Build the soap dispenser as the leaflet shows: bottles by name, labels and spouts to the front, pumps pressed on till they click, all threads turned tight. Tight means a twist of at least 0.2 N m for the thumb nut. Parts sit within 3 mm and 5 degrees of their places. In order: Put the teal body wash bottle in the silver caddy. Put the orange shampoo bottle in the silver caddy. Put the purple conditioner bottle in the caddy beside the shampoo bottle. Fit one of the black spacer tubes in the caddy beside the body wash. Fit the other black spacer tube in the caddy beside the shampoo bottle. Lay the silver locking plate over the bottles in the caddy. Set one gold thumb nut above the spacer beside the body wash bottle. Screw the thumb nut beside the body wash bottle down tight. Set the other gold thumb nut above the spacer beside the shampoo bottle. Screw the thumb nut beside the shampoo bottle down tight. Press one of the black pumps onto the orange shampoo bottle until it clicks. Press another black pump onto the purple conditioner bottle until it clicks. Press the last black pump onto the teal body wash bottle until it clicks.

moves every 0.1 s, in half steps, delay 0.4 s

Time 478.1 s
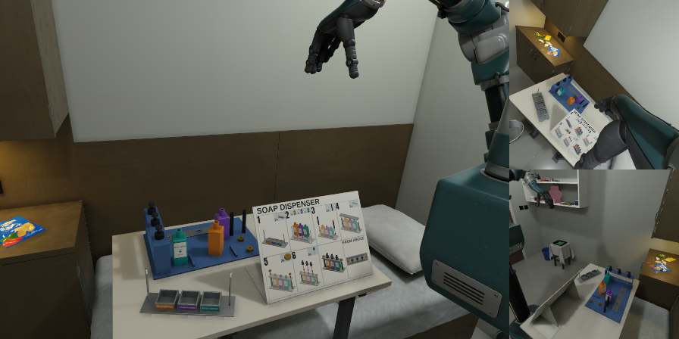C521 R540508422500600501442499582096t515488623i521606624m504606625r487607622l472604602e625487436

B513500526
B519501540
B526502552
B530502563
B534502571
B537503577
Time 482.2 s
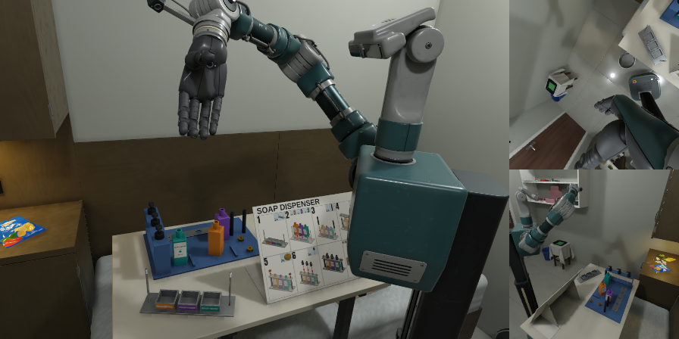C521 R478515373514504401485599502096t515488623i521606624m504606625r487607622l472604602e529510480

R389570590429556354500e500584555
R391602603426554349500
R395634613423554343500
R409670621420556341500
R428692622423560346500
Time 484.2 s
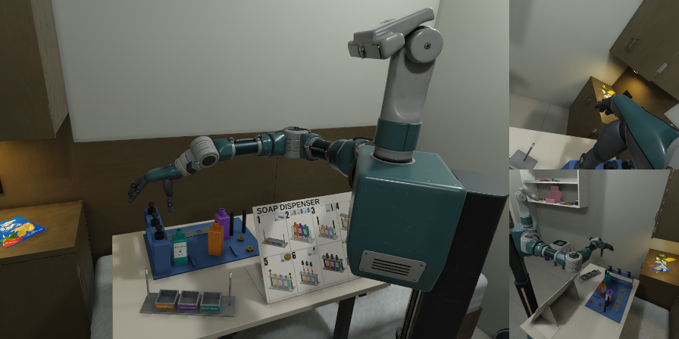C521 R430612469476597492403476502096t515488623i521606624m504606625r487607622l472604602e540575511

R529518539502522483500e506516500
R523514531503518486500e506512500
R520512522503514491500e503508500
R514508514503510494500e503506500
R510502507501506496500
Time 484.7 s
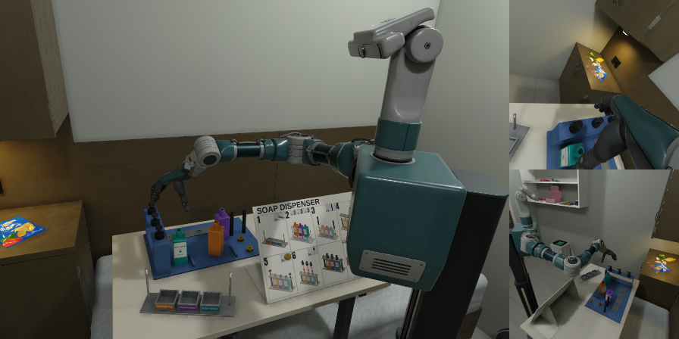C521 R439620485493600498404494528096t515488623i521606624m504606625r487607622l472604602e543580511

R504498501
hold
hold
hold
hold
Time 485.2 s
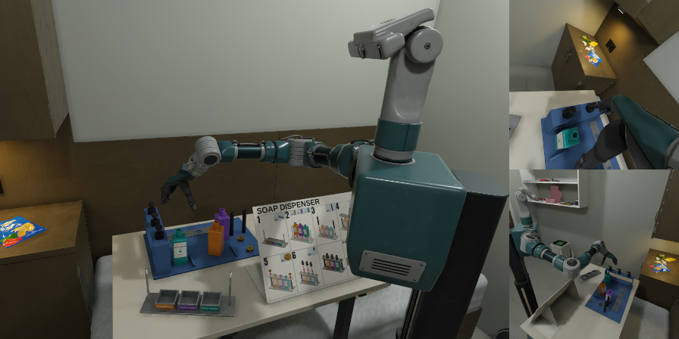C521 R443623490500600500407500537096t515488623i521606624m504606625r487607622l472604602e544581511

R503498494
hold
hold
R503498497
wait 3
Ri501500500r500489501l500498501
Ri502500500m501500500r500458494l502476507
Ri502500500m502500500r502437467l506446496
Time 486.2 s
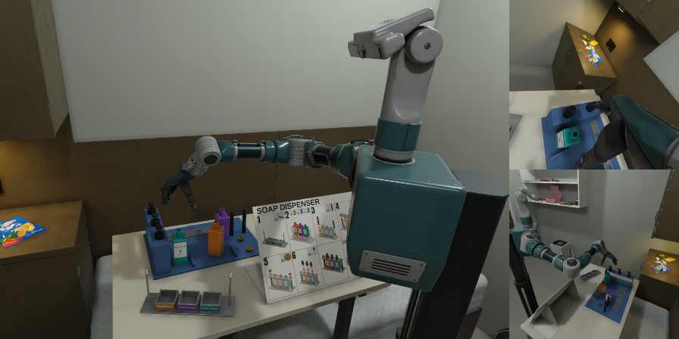C521 R443622490500600500407500537096t515488623i521606624m504606625r487607622l472604602e544581511

Rm502500500r503449448l507439468
Rr502477457l504463454
Rl502489463
Rl500500484
Ri501498501r500501495l501500495
R500500497500502500500t500506501i501491501m500494500
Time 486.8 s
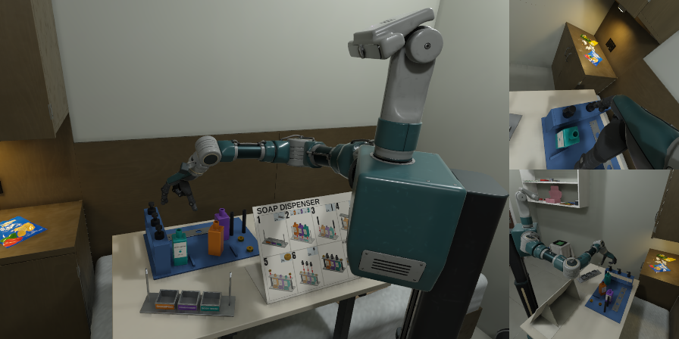C521 R443622490500600500407500537096t515488623i523606624m506606625r490540575l478538576e544581511

R499500499500504500500t500511501i500486501m500488500
R499502499501506501500t500511501i500488500m500488500r500500499
R500502500501508501500t500512500i500490500m500488500
R500504500500508500500t500513500i500489500m500488500
R499502499500508500500t500512500i500488500m500488500
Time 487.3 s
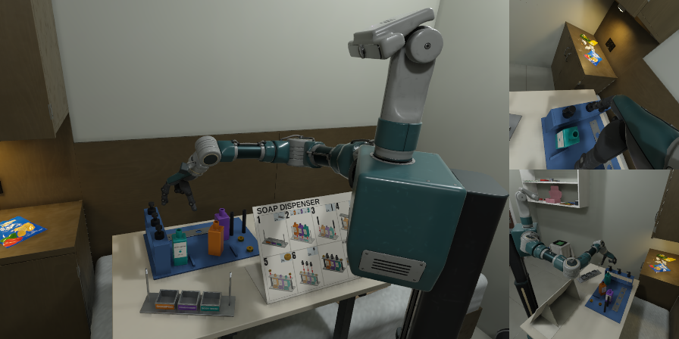C521 R443623490500600500408500539090t515494624i524596626m506600625r490541567l479539560e543581511

R499506499500508500500t500513500i500490500m500488500
R499508499501510501500t500505500i500499500m500498500r500500499l500500499
R500516500503512500500t501517498i499493499m500493498r500500497l500500498
R501522499503512500500t500501500i500498500m500497500r500500499l500501500
R501528499501514501500t500506499i500495499m500495499
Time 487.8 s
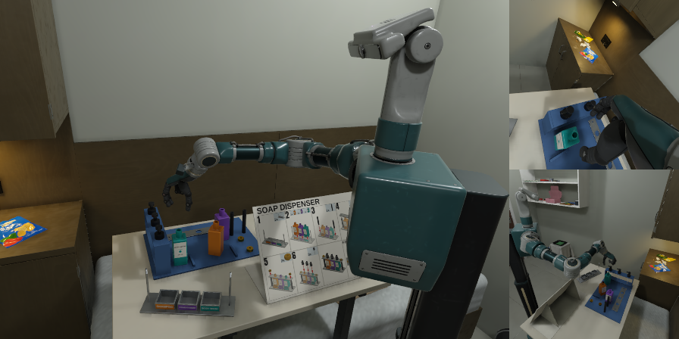C521 R442624490500600500411500545053t515512624i524579626m506581625r490540567l479539560e542582510

R501528499501516501500t499495501i501502500m500500501r500500501l500500501
R501528499500516500500r500500501
R500528497500514500500
R500526497501512501500
R503522497501510501500
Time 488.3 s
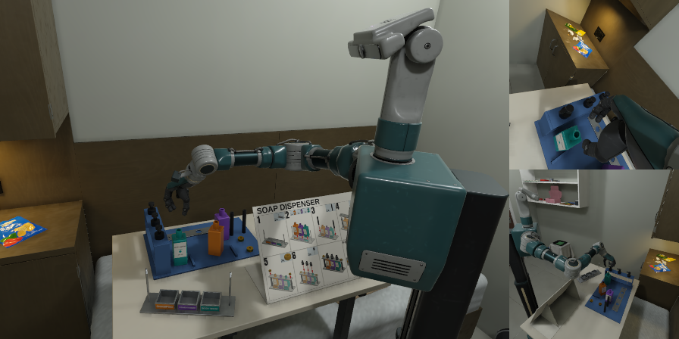C521 R442630491499600501417499555039t515521624i524574625m506575625r490540565l479540559e541585509

R503520497500508500500
R501518499501508499500
R500518497
R501516496501506501500
R503516497
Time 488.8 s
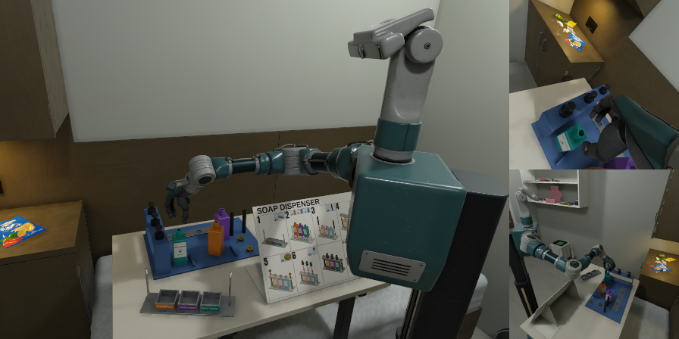C521 R442636491499600501423499563044t515518625i524576625m506577625r490540566l478539560e539588507

R503516497500506500500
R503512497
hold
R501500499
hold
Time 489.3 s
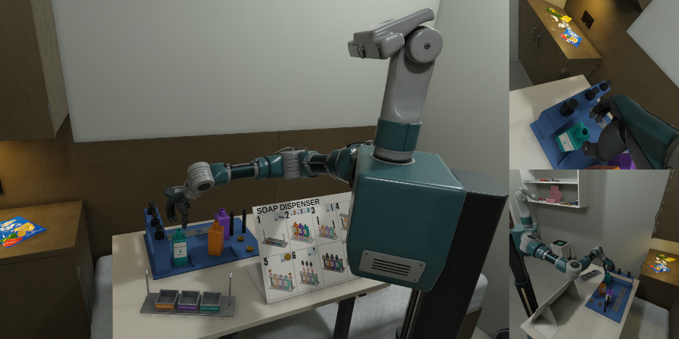C521 R442641491499600502426498567044t515518625i524576625m506577625r490540566l478539560e539591506

hold
R500500497t500501500
R500516497t500506500i500495500m500495500
R500532497
R501542499t500506500m500495500e500512494
R501538499t500505500i500496500m500495500e497510494
R501524499t500504500i500496500m500495500
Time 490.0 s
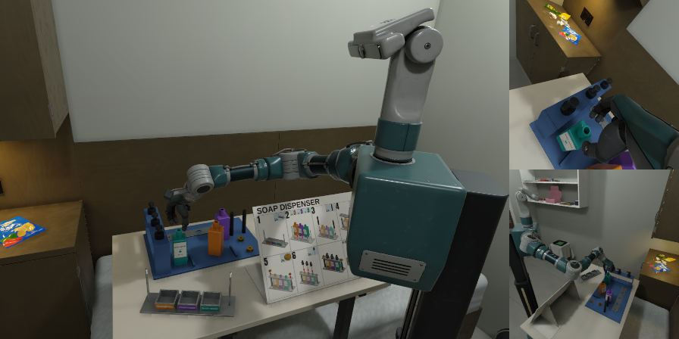C521 R441643491499600501426499568041t515519625i524575625m506576625r490540566l478539560e538591505

R501510496t500505500i500496500m500495500
Rt500505500i500496500m500495500
Rt500505500i500496500m500495500
Rt500505500i500496500m500495500
Rt500505500i500496500m500499500
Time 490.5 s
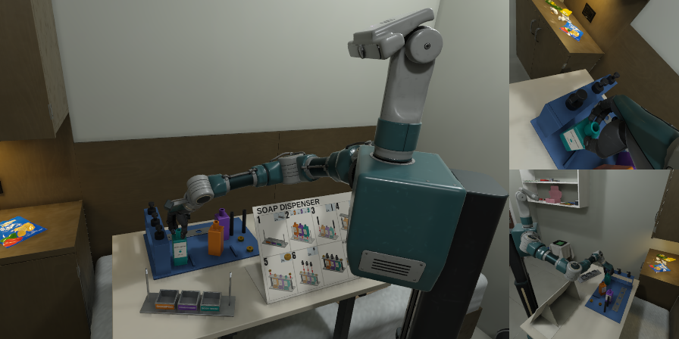C521 R441651491499600501426499568025t515527625i524568625m506567625r490540566l478539560e538594504

Rt500500499i500496500
Rt500500499i500496500m500500499
Rt500505499i499499500m500497499
Rt501513497i499497499m500494498r500500498l501500498
R501496499t501512497i499498499r500500497
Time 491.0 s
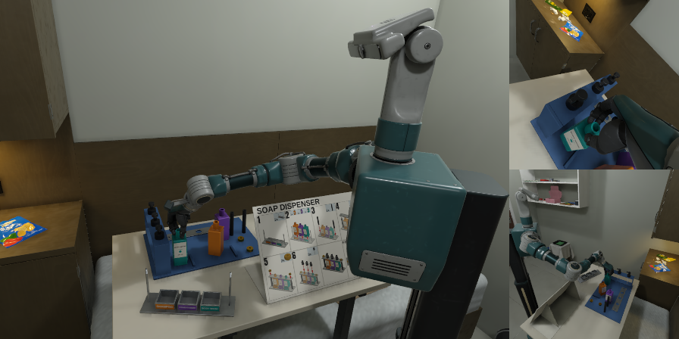C521 R441651491499600501426499568017t515532625i524563625m506564626r490540566l478539560e538594504

R501482499t501512497i499496499l501500497
R501462496501502501500t501513496i499495498m500493497r500500497
R508432486503506503500t501515496i499493498m500492497r500500497l501500497
R519414471502508504500t501516494i499492497m500491496
R540422447502512504500t501518494m500490496r500500497l500500498e500478508
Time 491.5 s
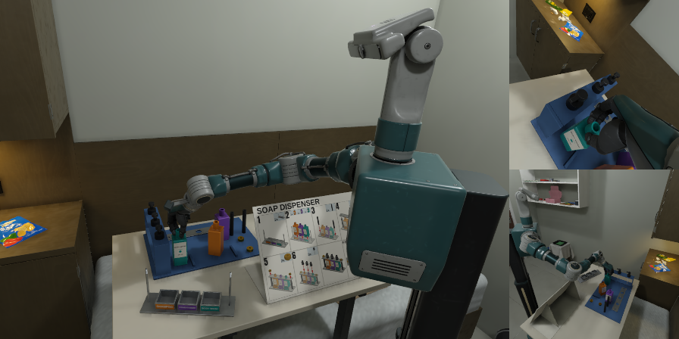C521 R441650491500600501426499568014t515534624i524562625m506564626r490540564l479539557e538594504

R555444425502514504500t501519493i498492497l500500498e496488502
R566472408503514503500r500501497l500500498e493506493
R567490404504514504500l500501498e487518485
R568500399504516504500e480526478
R568502399504516504500m499489496r500501498l500501499e474532469
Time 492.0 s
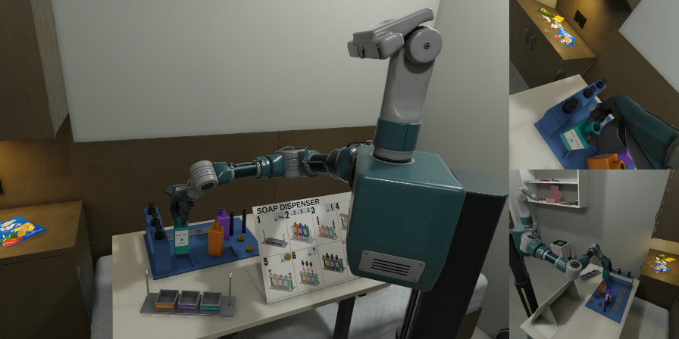C521 R448634482496600503432495574013t515535624i524561625m506563626r490540559l479539554e538589506

R570502398503516503500e467532463
R570504398503516503500e450500463
R567512401503514503500t502518494r499502499l500501499e426442465
R560526411503512503500e413406461
R544546440504512501500e430428461
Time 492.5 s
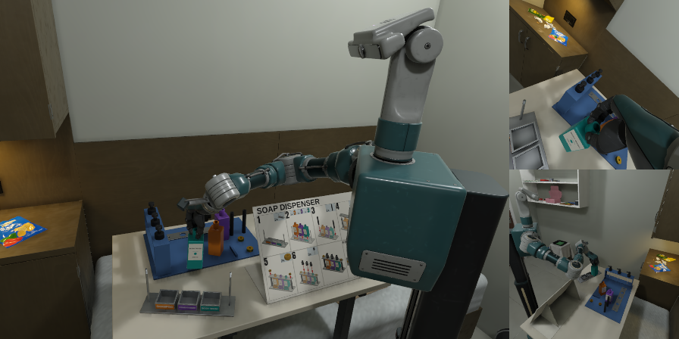C521 R465633458492599507443490582013t515535624i524562625m506563626r490541557l478540552e533595500

R526556470503510500500e457464467
R511540488e481488482
Re494494494
R501500499
hold
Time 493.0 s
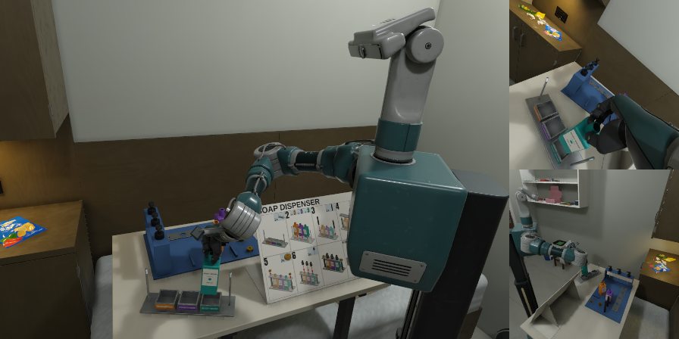C521 R477642440490599510453486587013t515535624i524562625m505563626r490543556l478541551e517582490

hold
hold
hold
R501500496503502500500
R498504493506504500500e487494488
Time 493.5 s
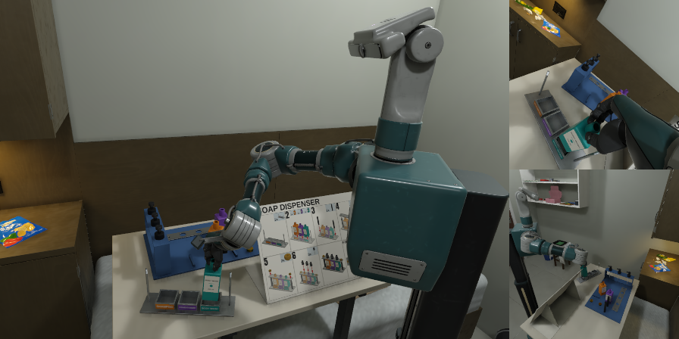C521 R478644440491599510453487587013t515535624i524562625m505563626r490543556l478541551e516582490

R497508492506504500500t501518493m500490495
R498506493e487486488
R506506494e490484493
R507502493e490482493
R508500491e491486492
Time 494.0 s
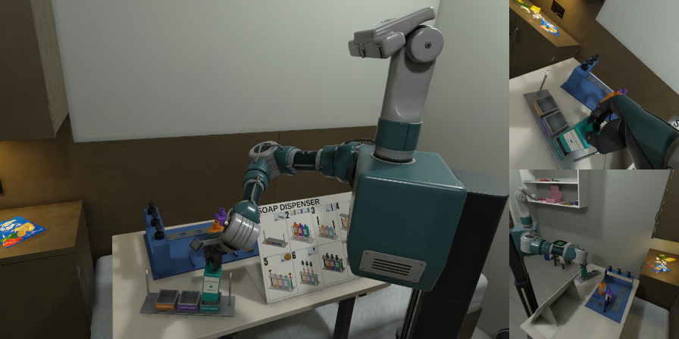C521 R477645440491599512455485588013t515535624i524562625m505563626r490543556l478541551e514581487

R508498491e491484492
R508500491e493488493
R506504494t500517494e496494496
R501508499
R497508503498500496500
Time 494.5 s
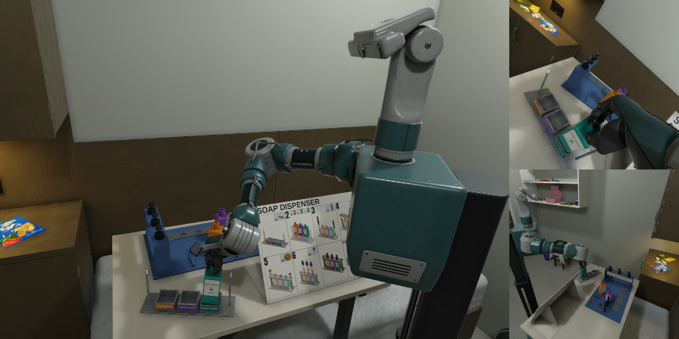C521 R478646439491599513455484588013t515535624i524562625m505563625r490543556l478541551e511578485

R494506503497500494500
R493506504494500494500
R494506503494500494500
R496506504496500496500
R496506504496500496500
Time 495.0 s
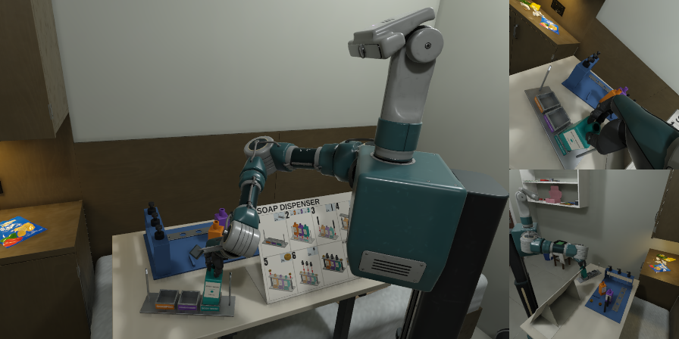C521 R478648439493599512455486588013t515535624i524561625m505563625r490543556l478541551e511577485

R496508504
R497508503497500497500
R497508503496500496500
R496508502496500496500
R496508502497500497500
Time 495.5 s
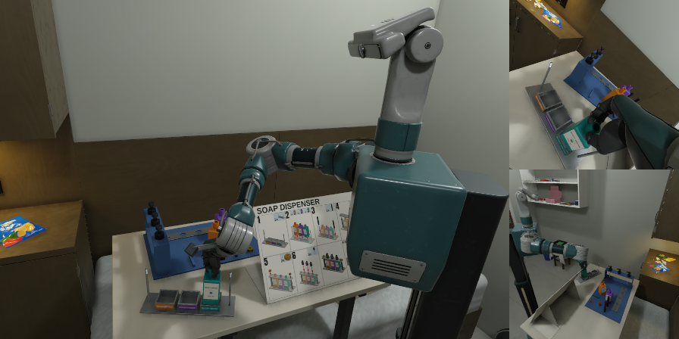C521 R476650441497600507454492589013t514535624i524561625m505563625r490543556l478541551e513577488

R497506500499500499500
R501504499
R504498496
R504498496501500501500
hold
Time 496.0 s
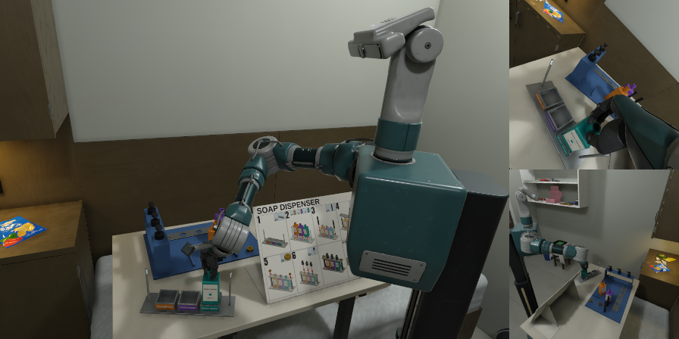C521 R475652442500600505454496589013t514535624i524561625m505563625r490543556l478541551e514578489

hold
hold
hold
R503502497t501509497i499495499m500494498
Rt500501500i500499500m500499500
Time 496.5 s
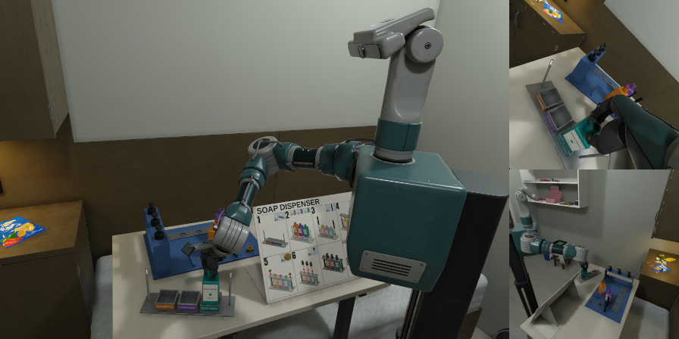C521 R476652441499600505454495589013t514535624i524561625m505563625r490543556l478541551e514578489

Rt500499500i500501500m500501500
Rt500498500i500501500m500501500
Rt500498500i500502500m500502500
Rt500497500i500502500m500502500
Rt500494500i500505500m500505500r500499502l500499501
Rt501493500i499506500m501505499r500498506l501498505
Rt501493500m501503499r500499504l500499504
Rt501497500i500501500m501499500r501497504l501499503
Rt501500500i500498500m500497500r500498504l500500502
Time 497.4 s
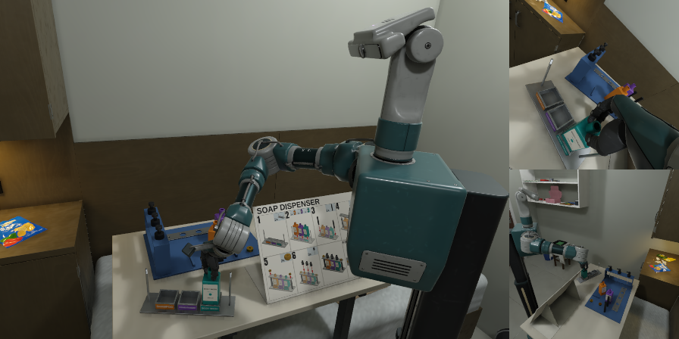C521 R476652441499600505454495589020t514531624i524565625m505567626r490543556l478541551e514578489

Rt500501500
Rr500500502l500500502
Rr500500502
Rr500501502l501500502
R500486497t500494500i500506500m500506500
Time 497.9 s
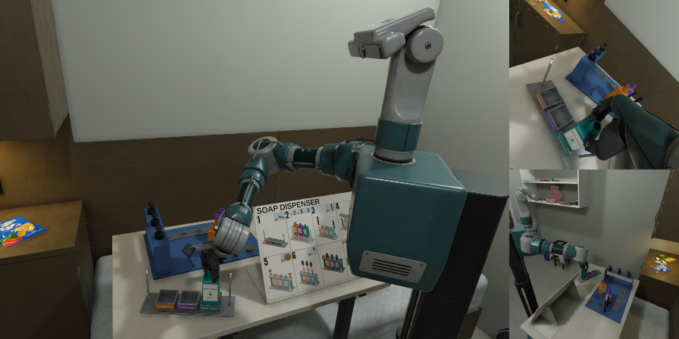C521 R476653441499600505454495589029t515525624i523569625m506569625r490539563l478540556e514578489

R500462497t500492500i500508500m500508500
R500442511l500500501
R501438540500502500500
R499450571499502499500e547456556
R496472593499502499500e562462565
R495490603499504499500e571474565
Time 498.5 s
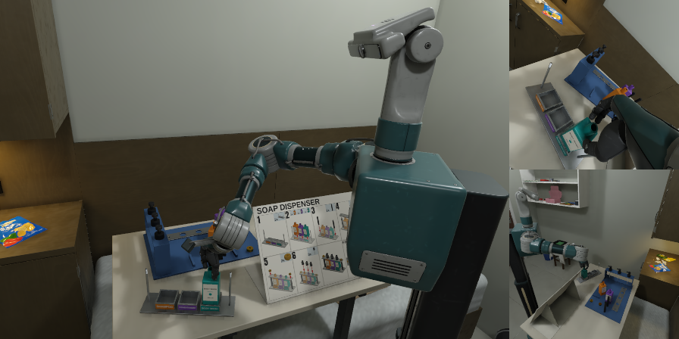C521 R476646442499600505454495589042t515519624i523575625m506575625r490540566l479540559e515575490

R494496605e572482558
R494496605499504501500e575486552
R494494605e576488548
R497496605497502500500e569486538
R495496606499504499500
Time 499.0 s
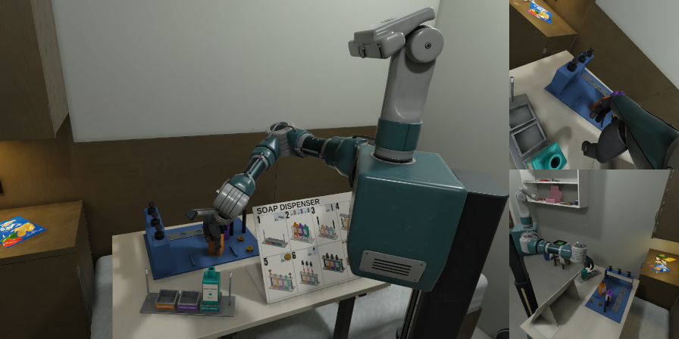C521 R474639465500600503456497590044t515518624i523576625m506576625r490540566l478540559e530567505

R495494606
R494494605499502501500
R495504592499502501500
R499522562
R499530530e504506501
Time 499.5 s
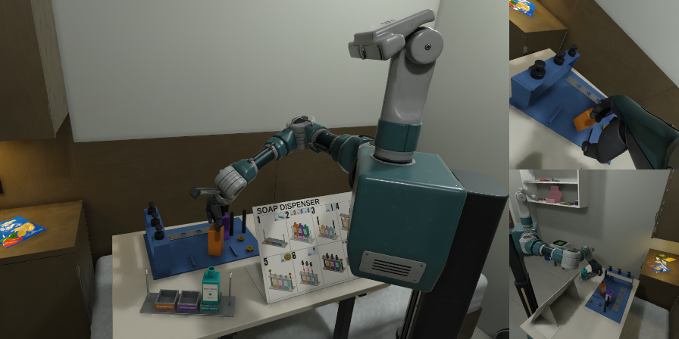C521 R473638493501600502459499591044t515518624i523576625m506576625r490540566l478540559e547564515

R500520508
hold
hold
hold
hold
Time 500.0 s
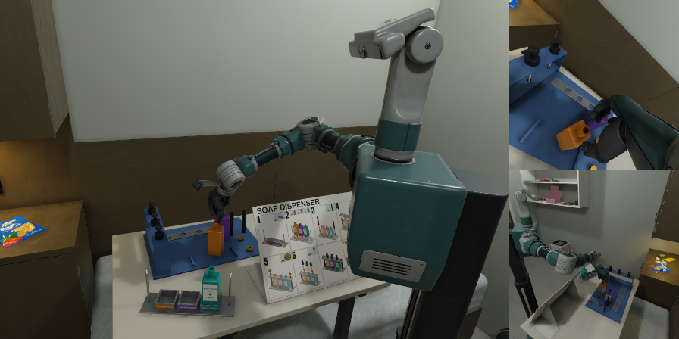C521 R472642508500600501460499592044t515518624i523576625m506576625r490540566l478540559e553565517

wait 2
R498516496500502500500t500503500i500498500m500498500
R498532496t500506500i500495500m500495500
R498542496
R500536497t500504500i500495500m500495500
R501524499t500504500i500495500m500495500
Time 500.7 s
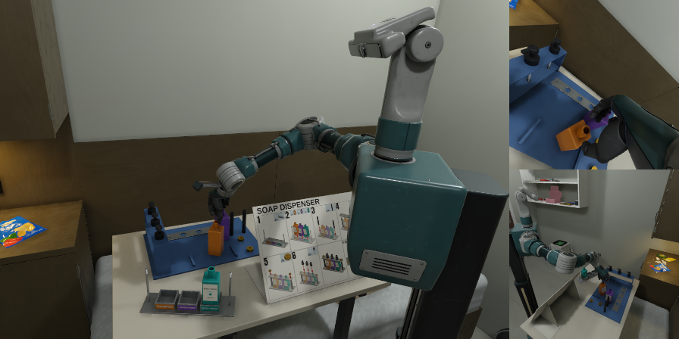C521 R472643508500600501460499592044t515518624i523576625m506576625r490540566l478540559e552566517

Ri500495500
Rt500504500i500495500m500495500
R501498496t500504500i500495500m500495500
Rt500504500i500495500m500495500
Rt500504500i500495500m500495500
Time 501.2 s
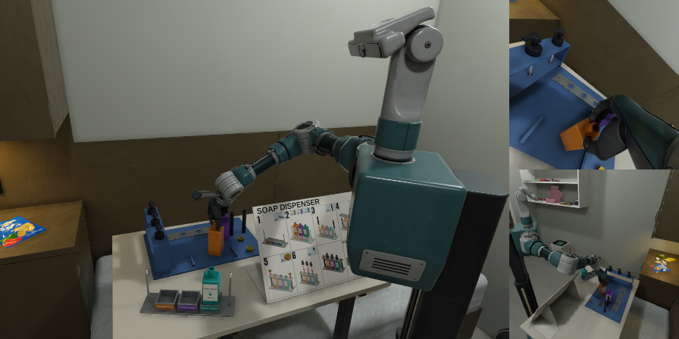C521 R471651508500600501461499592029t515525624i523568625m506569625r490540566l478540559e550569516

Rt500504500i500495500m500501500
Rt500501500i500499500
Rt500506499i500497499m500496499r500500499
Rt501512496i499494497m500492497r500500497l501500498
R503496497t501507497i499495498m500495498
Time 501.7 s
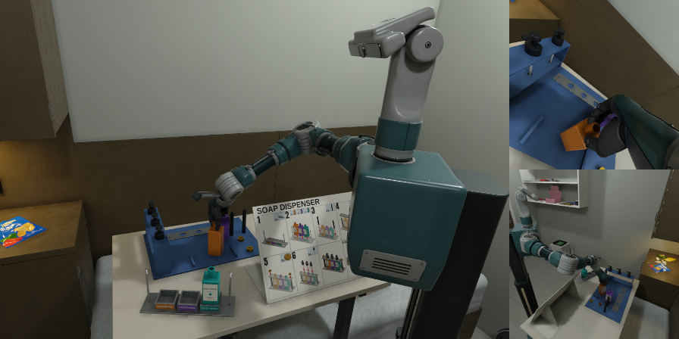C521 R471651507500600501461499592017t515530624i523561626m506562625r490540566l478540559e550569516

R503482497500496500500t501508497m500496498r500500497l501500497
R500468494500490500500t501510497i499495498m500495498r500500497
R491464478500468500500t501512496i499494498m500494498l501500498e516480507
R485470458499446499500t501513496r500500497l500500498e520478508
R479478447499434499500t501515495i499493498m500493497l500500498e519486507
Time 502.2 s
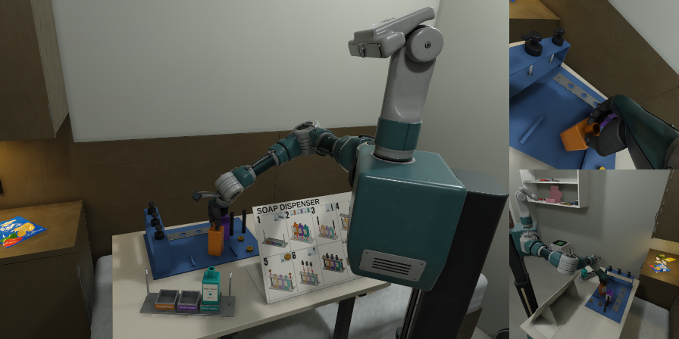C521 R471651507500600501460500592015t516531624i524560625m506562625r490540563l479540557e551569516

R479486444499432499500t501516495i499492498m499492497r500501497l500500498e513494504
R480494445499432499500r500501497l500501498e510492504
R482494447499434499500l500501498e506490503
R482492449499434499500m500491496r500501498e501492501
R482492449499432499500
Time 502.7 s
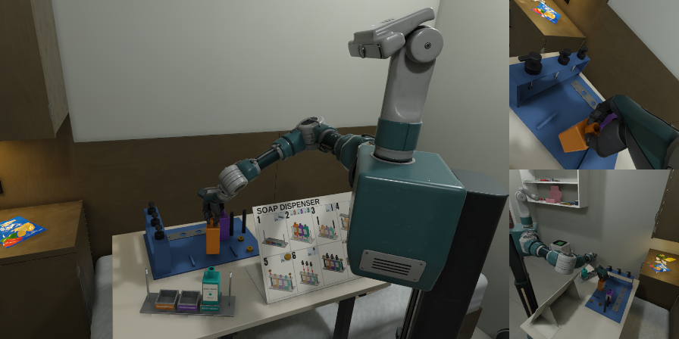C521 R468645499501600501429500570014t516532623i524560625m507562625r490540560l479540554e554565517

R483494451499432499500i498492497r500501499l500501499
R483494451500432497500
R483494451500432497500e470474488
R483494451500432497500r499502499
R482492452501432499500
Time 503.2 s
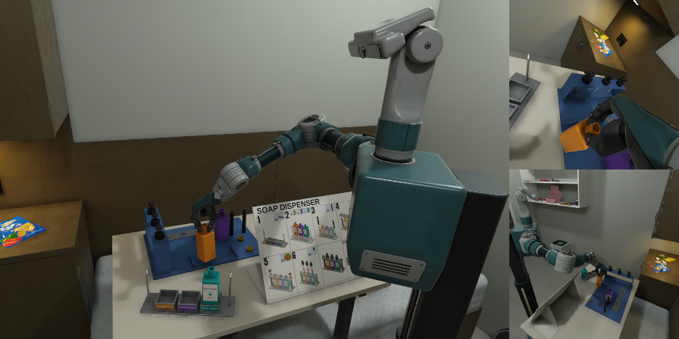C521 R463644487503600502402502517013t516532623i524559625m506562625r490541556l478541552e554563517

R483492454501432499500
R485492452501432499500
R486494451500432497500
R485494449501432499500
R485494449501430499500
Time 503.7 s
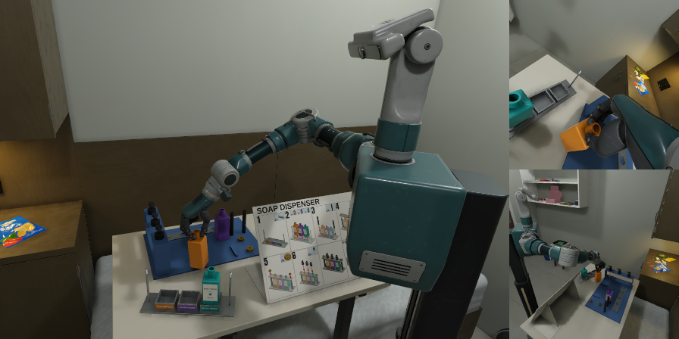C521 R458643475503600505409505459013t516532624i524559625m506562625r490543555l478542551e545559514

R485494449501430499500e444526466
R483494451500432500500e443522462
R483494451501432501500e440520456
R485496449503432500500e438520449
R483492448504432501500e434514442
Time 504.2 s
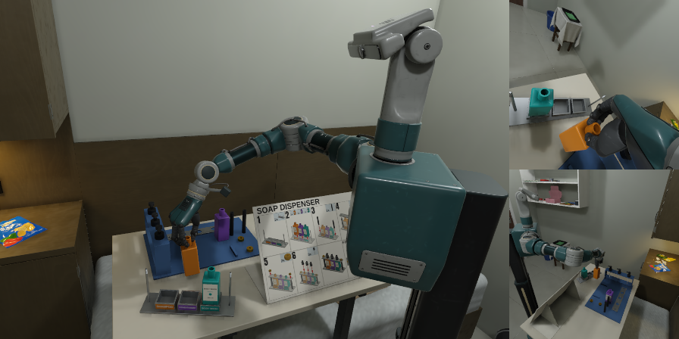C521 R454642464501600508448508415013t516532624i524559625m506562625r490543555l478542551e534567508

R482492447504432501500e436512436
R482492444501432501500e435510429
R482494444501434501500
R485510455503442500500
R489522468503452500500
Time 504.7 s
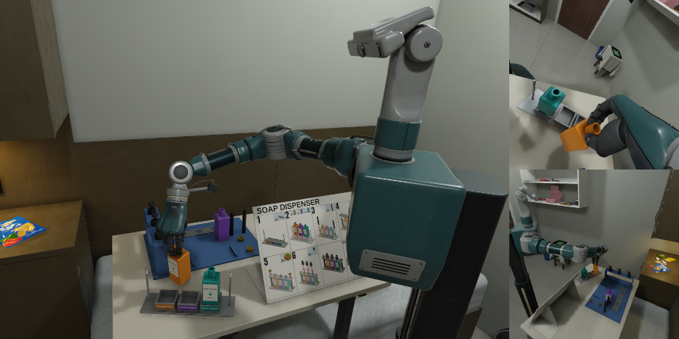C521 R449641451496599510505510401013t516532624i524559625m506562625r490543555l478542551e518570495

R497520483501472501500
R500506492
hold
hold
R503498497
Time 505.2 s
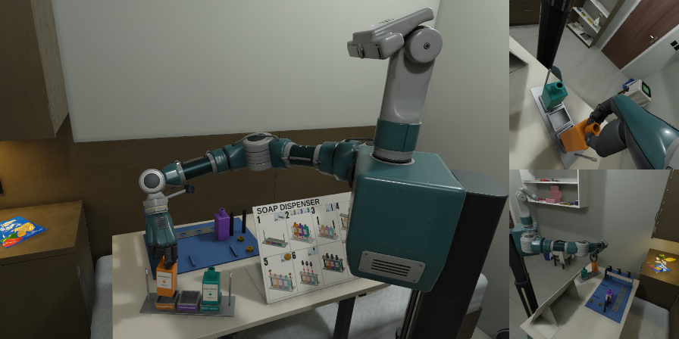C521 R444643440491599508552512416013t516532624i524559625m506562625r490543555l478542551e507574479

hold
hold
hold
R504500501497500503500
R504502507496500507500
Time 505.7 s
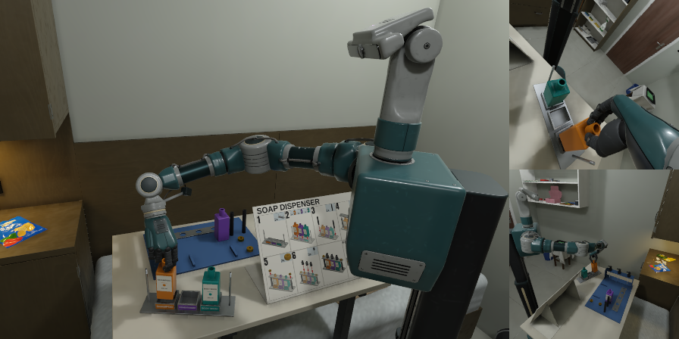C521 R444644440490599508553512416013t516532624i524559625m506562625r490543555l478542551e507574480

R506504508496502507500
R506506503
R506506497499500501500
R505504491
R507500490
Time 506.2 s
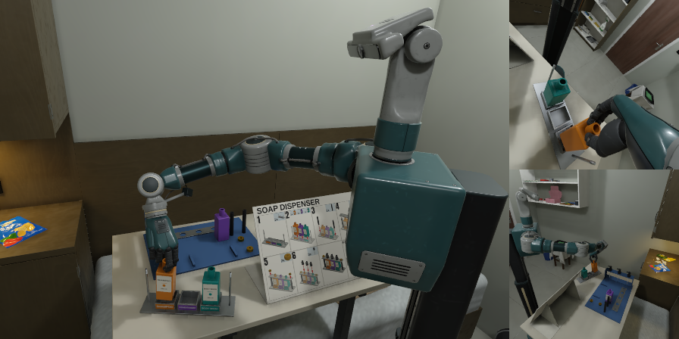C521 R444644441487599506553512416013t516532624i524559625m506562625r490543555l478542551e509575482

R510498490
R508498491
R506502494
R503506497
R500508500499500499500
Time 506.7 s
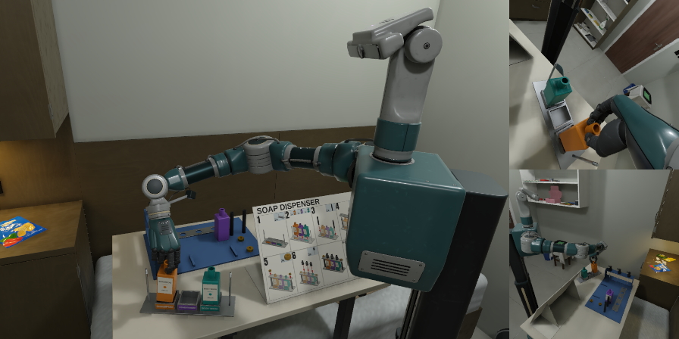C521 R445646441486599505553512416013t516532624i524559625m506562625r490543555l478542551e510575483

R497508503496500496500
R494506503494500494500
R493506504496500496500
R493504504496500496500
R496506504496500496500t500515495e485506478
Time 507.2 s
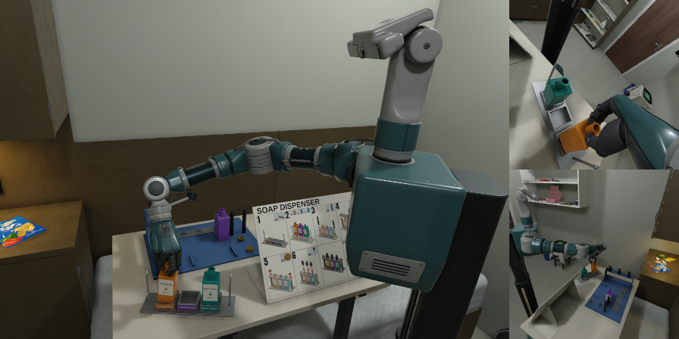C521 R446647441487599505553511416013t516532624i524559625m506562625r490543555l478542551e509577483

R499506501496500496500
R497508503497500497500
R497508503497500497500
R497508503497500497500
R497508503497500497500
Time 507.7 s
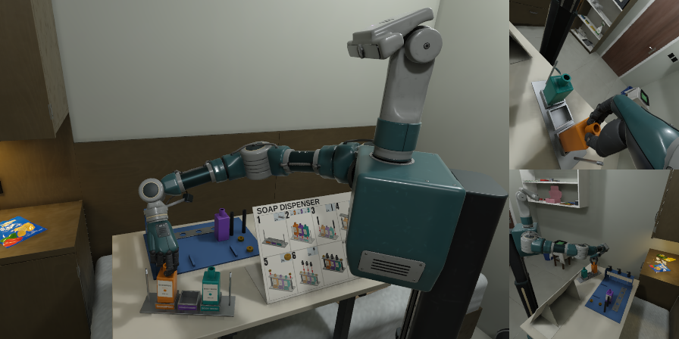C521 R444650442491600500553505415013t516532624i524559625m506562625r490543555l478542551e507579479

R497506500497500497500
hold
hold
R503498497
hold
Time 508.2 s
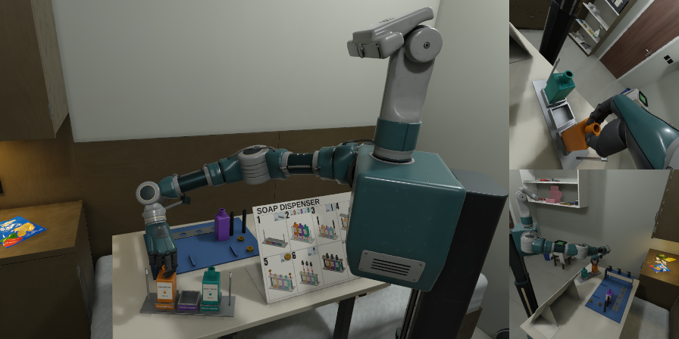C521 R443652443494600497553501415013t515532624i523559625m506562625r490543555l478542551e506582474

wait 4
R503500497t500511497i499495498m500494497
R504500496501500501500t500503499i500499499m500498499
Rt500499500i500501500m500501500
Rt500499500i500501500m500502500
Rt500499500i500502500m500502500
Rt500498500i500503500m500503500
